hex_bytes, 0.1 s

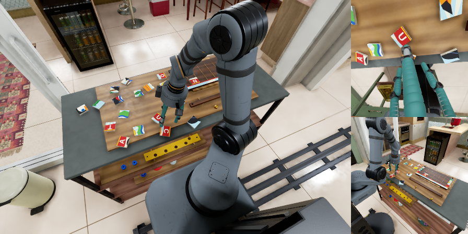R -39 637 428, -20 98 -5, 54 15 82, 71. Base. Camera 720, 0 82 57, 100 0 0

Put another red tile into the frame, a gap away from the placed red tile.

7E877982F8277B766571B800800800
